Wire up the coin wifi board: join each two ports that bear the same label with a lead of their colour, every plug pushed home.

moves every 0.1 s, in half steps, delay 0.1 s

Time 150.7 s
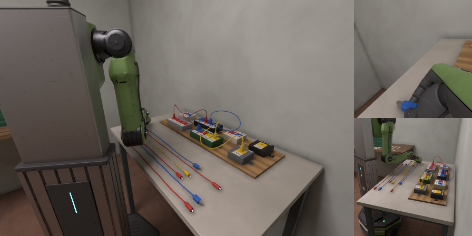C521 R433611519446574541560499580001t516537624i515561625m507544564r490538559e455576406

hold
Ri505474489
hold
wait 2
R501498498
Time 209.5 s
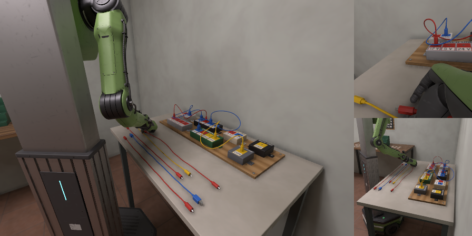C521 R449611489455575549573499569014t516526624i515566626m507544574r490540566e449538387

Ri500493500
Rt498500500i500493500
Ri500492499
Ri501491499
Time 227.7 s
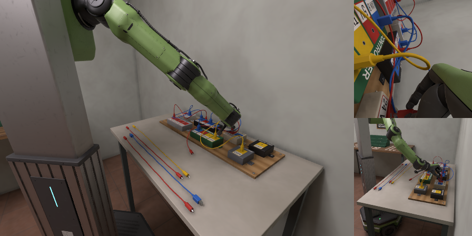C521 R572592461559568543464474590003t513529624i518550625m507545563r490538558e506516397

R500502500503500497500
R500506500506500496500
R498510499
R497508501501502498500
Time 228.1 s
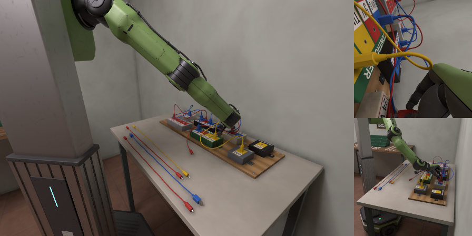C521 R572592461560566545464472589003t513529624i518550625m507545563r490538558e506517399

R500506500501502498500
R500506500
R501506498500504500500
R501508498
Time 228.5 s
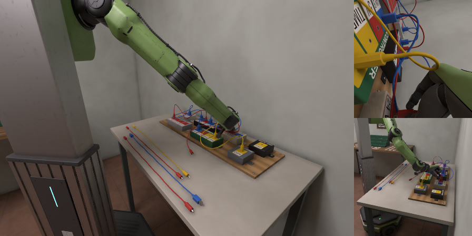C521 R572594462561565545464472589003t513529624i518550625m507545563r490538558e505519400

R501510498500504500500
R502510496
hold
hold
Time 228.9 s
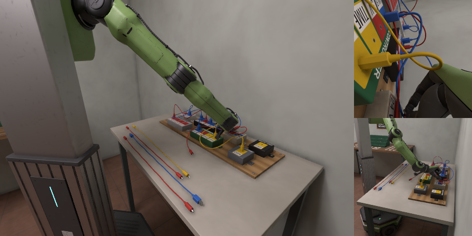C521 R572595461562565543467472590000t513536623i519544623m507545563r490538558e504520401

hold
hold
hold
hold
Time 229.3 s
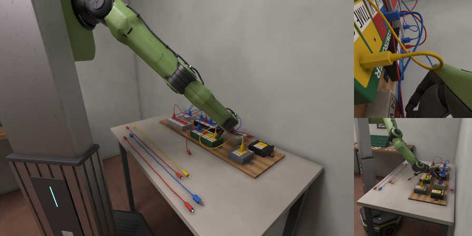C521 R573595461562565543467472590000t513536623i519544623m507545563r490538558e504520401

hold
hold
hold
hold
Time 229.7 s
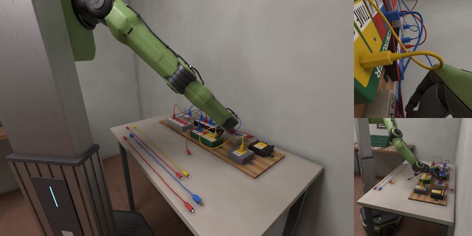C521 R573595461562565543467472590000t513536623i519544623m507545563r490538558e504520401

hold
hold
R501492498501498503500t504509498i501493496m500499503r500500502
R501450492505490522500t502492502i497519503m500499508r500501506
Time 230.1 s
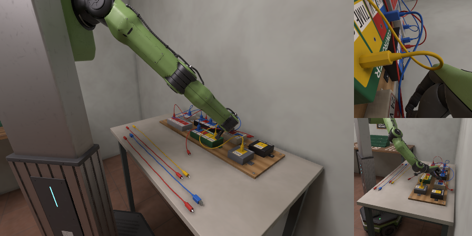C521 R573595461562565543467472590000t513536623i519544623m507545563r490538558e504519401

R505406485508482541500t502487501i498528503
R520386480504484544500m500500506
R536386479498490539500t500492500i497514500m499500505r500502503
R546388481493496534500i497504500r500501502
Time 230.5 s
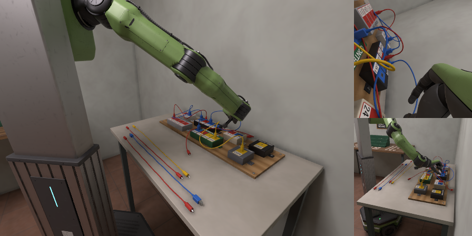C521 R574580458542576550466461586014t515526624i518567626m507544571r490539564e512507395

R549390483490502531500i498500500
R548390482487504529500m500500501
R543388482485504528500
R538386484483506527500
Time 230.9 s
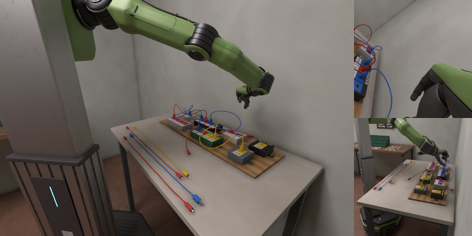C521 R583557454523587545475461589019t515523624i516571626m506543574r490540566e521490397

R530392487484506526500
R515432491490504517500
R503476497
hold
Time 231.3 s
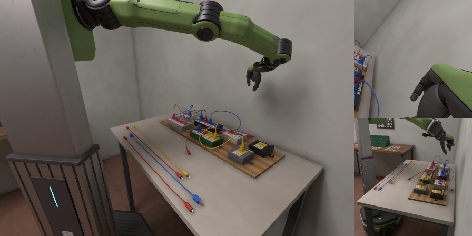C521 R589536451508594534485467593019t514523624i516571626m506543574r490540566e526476402

hold
hold
hold
hold
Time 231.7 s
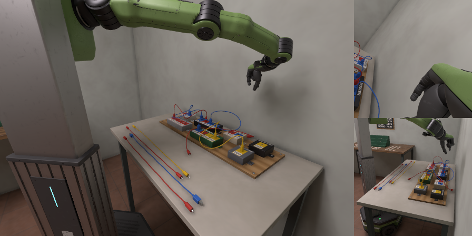C521 R589536451508594535485467593019t514523624i516571626m506543574r490540566e526476402

hold
hold
R500504500
R500512500e500512500
R500522500e500524500
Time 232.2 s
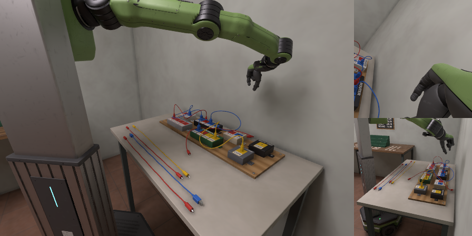C521 R589537451508593535485467593019t514523624i516571626m506543574r490540566e526476402

R500534500e500534500
R500544500e500540500
R500554500e499548497
R500558500e499550497
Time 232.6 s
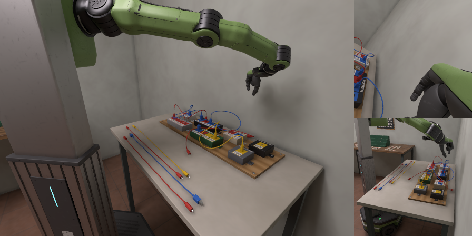C521 R589545451508594535485467593019t514523624i516571626m506543574r490540566e525486402

R500550500e499548497
R502546501e500546500
R502544501e500544500
R502548501e500546500
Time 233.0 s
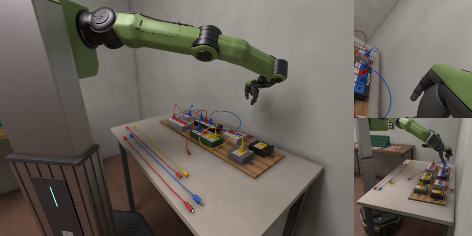C521 R589556451509593534485467593019t514523624i516571626m506543574r490540566e525496402

R502546501e500546500
R500548500e500546500
R500544500e500544500
R500546500e500546500
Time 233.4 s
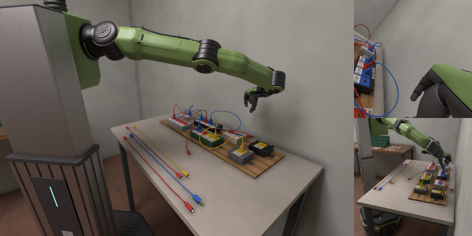C521 R589566451509593534485467593019t514523624i516571626m506543574r490540566e525506402

R502544501e500544500
R502546501e500546500
R502546501e500544500
R500540500e500544500
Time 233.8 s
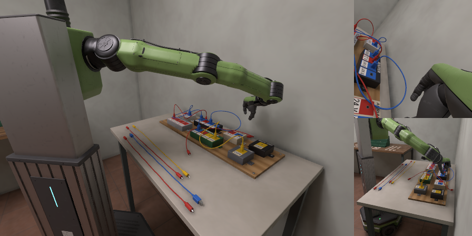C521 R589576451509593534485467593019t514523624i516571626m506543574r490540566e525516402

R500530500e501536503
R502516501e499518502
hold
hold
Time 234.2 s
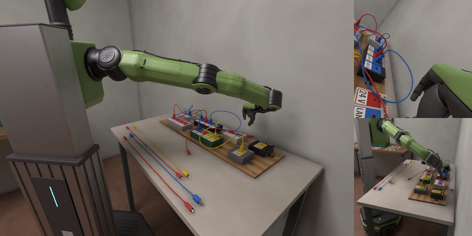C521 R589582451508593535485467593019t514523624i516571626m506543574r490540566e526521402

hold
R498502499
hold
R504500500502504501500
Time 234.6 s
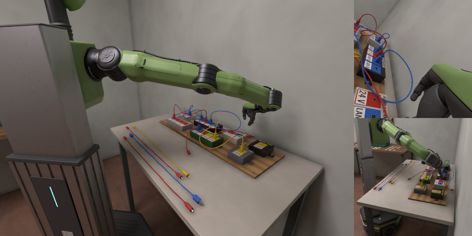C521 R589582451508593535485467593019t514523624i516571626m506543574r490540566e526521402

R521494498506516501500
R531508499508528501500
R527546503502536505500
R516572507492542514500
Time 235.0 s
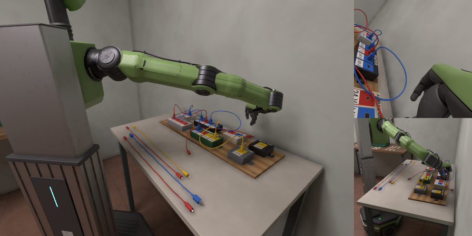C521 R593581451511592537495463593019t514523624i516571626m506543574r490540566e525523402

R509560509481548527500
R506534507479542528500
R503512503486524516500
hold
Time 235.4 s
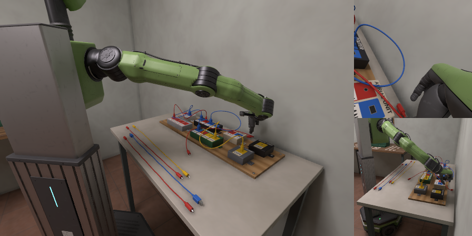C521 R595594452505597522532477592019t514523624i516571626m506543574r490540566e525522401

hold
hold
hold
hold
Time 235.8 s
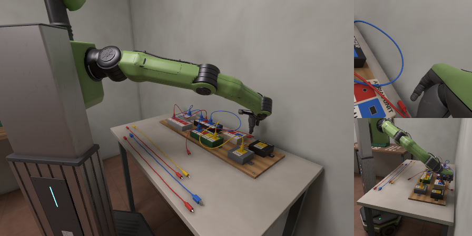C521 R595594452505598522533478592019t514523624i516571626m506543574r490540566e525521401

R500498500
R500498500
hold
hold
R502518510499506493500
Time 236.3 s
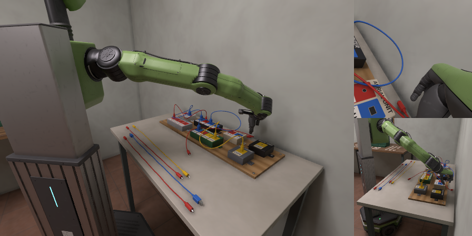C521 R595594452505597522533478592019t514523624i516571626m506543574r490540566e525521401

R503536517499512488500
R502540514499512487500
R501532507500510489500
R500524504501506492500
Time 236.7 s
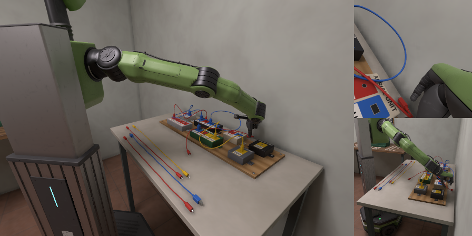C521 R596601455514597521538475589019t514523624i516571626m506543574r490540566e524525399

R499520502502504495500
R499516502502504495500
R500514500
R500508500501502498500
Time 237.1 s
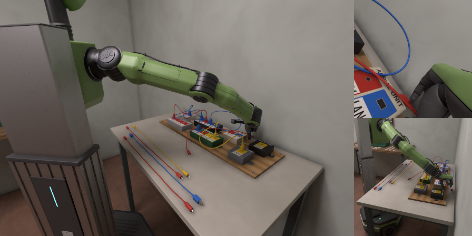C521 R596605455518596521540473588019t514523624i516571626m506543574r490540566e523528398

hold
R499498502
hold
Rt500503501i499495500
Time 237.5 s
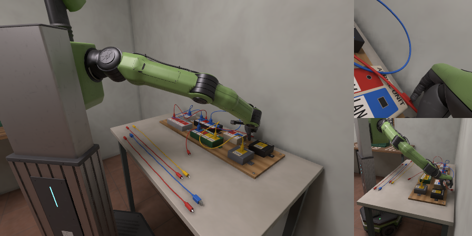C521 R597605455519596521540473587019t514523624i516571626m506543574r490540566e523529398

Rt500504501i499494500
Ri500494499
Rt501506500i501493500
Rt501506500i501494500
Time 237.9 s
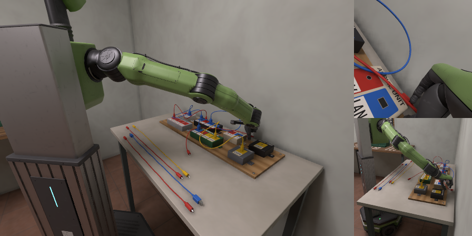C521 R597605455519596521540473587011t515527625i515564625m506543574r490540566e523529398

Rt500506499
Rt500505500i500494500
Rt499505500i500494500
Rt500504500i500494500
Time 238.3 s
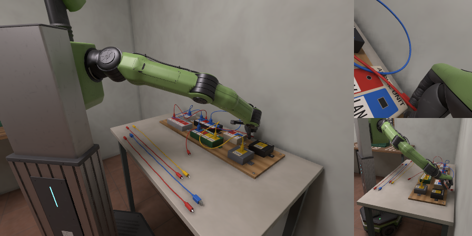C521 R597605455519596521540473587001t515534625i516557626m506543574r490540566e523529398

Rt500505500i501493500
Rt500505500
R498500499501500498500t500505500
Rt500505500i501495499
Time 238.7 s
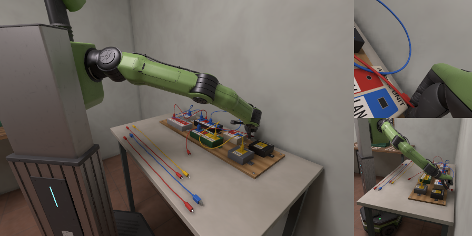C521 R597605455519596521540473588000t515538625i517551626m506543574r490540566e523529398

Rt500507500
Rt500507499
R500500500t500507499i500498500
Rt501508497i501493497m500500499
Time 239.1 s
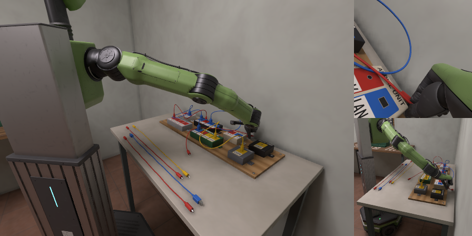C521 R596605455520596522540472587000t515541626i517551626m506543574r490540566e523529398

Rt501513496i502488496m500500497r500500497
Rt502516494i503485494
Rm500500497r500500497
R500498500m500500497r500500497
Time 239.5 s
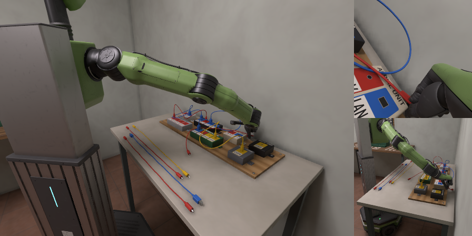C521 R597605455520596522540472587000t515542625i521550625m506543572r490540563e523529398

R500492500499498502500t501515495m500500497
R499482497498496505500i495488495m500500497r500500497
R499474497497494507500m500500497r500501497
R501472498499494508500m500500497
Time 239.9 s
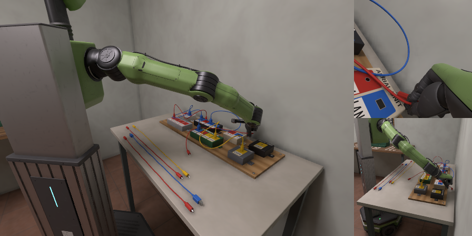C521 R596603455517596521539474588000t511546624i520549625m506544568r490540560e524527398

R499482497499496506500m500500497r500501497
R500492500r500501498
Rm501500497
Rr500501499
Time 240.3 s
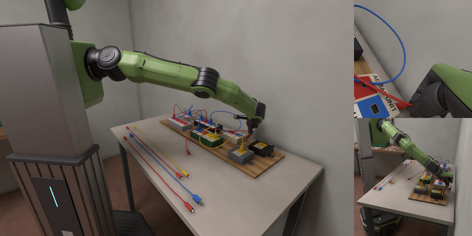C521 R596599455513597521537476589000t508545624i517549625m506544566r490542557e525524399

Rm500501497r500501499
Rr500501499
hold
R500496500
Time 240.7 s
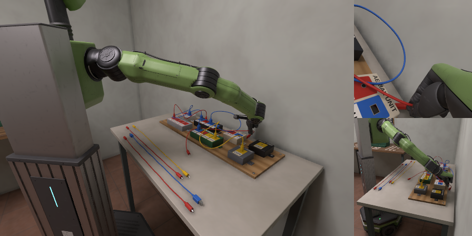C521 R596600455513597521538476589000t508545624i517549625m506545563r490543556e525524399

R500488500e500486500
R500474500e500474500
R498462499e500462500
R498452499e502454501
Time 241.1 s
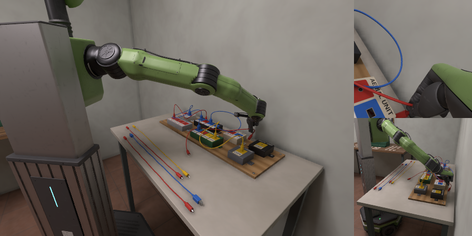C521 R597596455513597521537476589000t509545624i517549625m506545563r490543556e525522400

R498444499e501448503
R497446501e501448503
R497450501e501452503
R498452499e500454500
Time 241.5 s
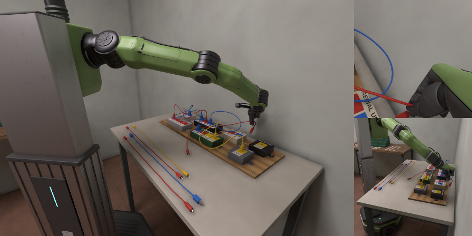C521 R596584455512597521537476590000t509545624i517549625m506545563r490543556e525509400

R496450498e502452501
R496452498e500454500
R498450499e502452501
R498452499e500454500
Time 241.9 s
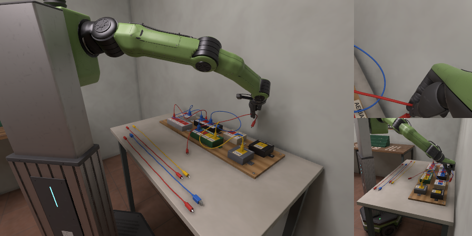C521 R596575455512597521537476590000t509545624i517549625m506545563r490543556e525501400

R497452501e500454500
R496454500e500454500
R496452498e500454500
R496452498e500454500
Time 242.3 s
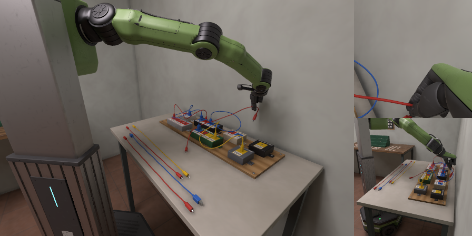C521 R596564455512597521537476590000t509545624i517549625m506545563r490543556e525489400

R498454499e500454500
R498460499e499458497
R498470499e499466497
R497482501e499480497
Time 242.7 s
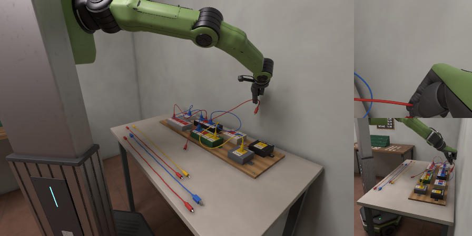C521 R596556455513597521537476590000t509545624i517549625m506545563r490543556e525481400

hold
R500500500
hold
hold
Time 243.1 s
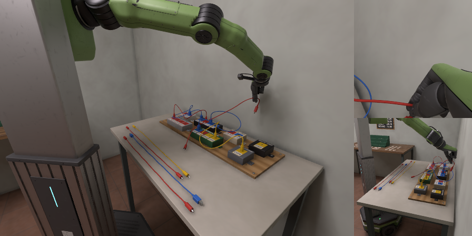C521 R596555455513597521537476589000t509545624i517549625m506545563r490543556e524479399

hold
hold
hold
hold
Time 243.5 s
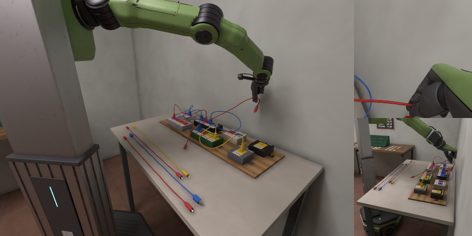C521 R596555455513597521537476589000t509545624i517549625m506545563r490543556e525479399

R486494520502492501500
R471488540504482500500
R459482556505474498500
R451480565507470499500
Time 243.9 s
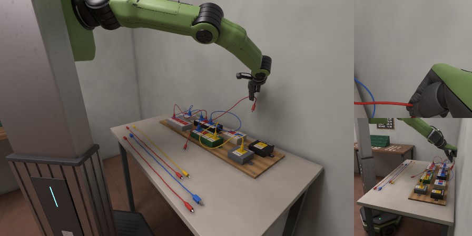C521 R592553460511596524530474592000t508545624i517549625m506545563r490543556e525479400

R443478573508468497500
R437478577509466495500
R431476579510468493500
R429478580512470492500
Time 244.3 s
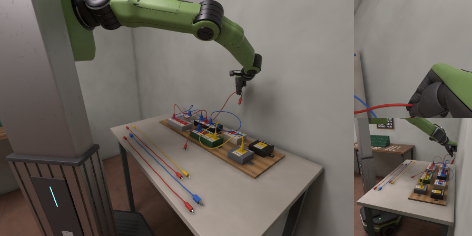C521 R578548478507594532504467594000t508545624i517548625m506545563r490543556e526476403

R429482580514474489500
R428486577514478484500
R426490576513484482500
R424494575514490478500
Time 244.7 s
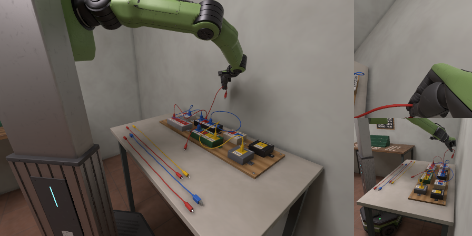C521 R563545495511590542485460590000t508545624i517548625m506545563r490543556e526476404

R421500576516498474500
R417504572517504473500
R413506566513512471500
R410504558511518470500
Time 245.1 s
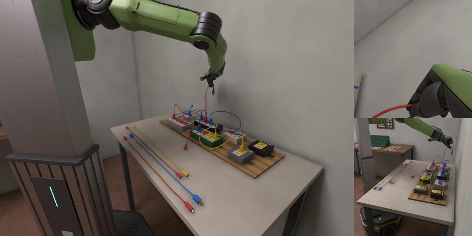C521 R548545509526582551478454586000t508545624i517548625m506545563r490543556e524483402

R406502547507520470500
R402502541500520471500
R397502534494518475500
R393500533488516479500
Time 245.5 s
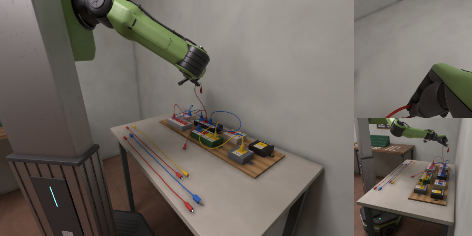C521 R529546518550573547481456588000t508545624i517548625m506545563r490543556e514506401

R392502530481510485500
R391506527474504490500
R393512524469498495500
R395516523468492499500
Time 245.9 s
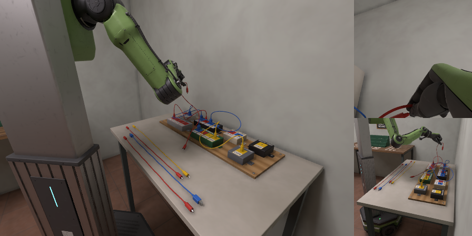C521 R504546525560574531482474595000t508545624i517548625m506545563r490543556e485536417

R398524522466486502500
R402530522465482504500
R409534522466480507500
R416536521467480509500
